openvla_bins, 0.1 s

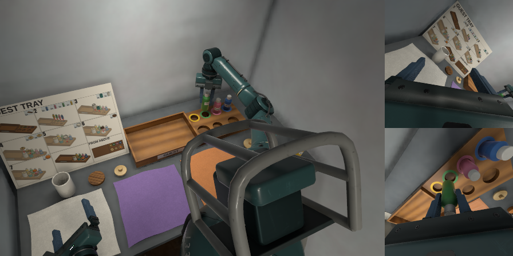R 62 -128 1173, -9 80 60, 100 8 4, 33. L -344 258 731, -53 -49 69, 68 -73 1, 110. Base. Camera 903, 8 -66 -74

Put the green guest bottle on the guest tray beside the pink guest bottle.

129 129 128 127 139 140 69 128 128 128 128 128 128 255 128 128 128
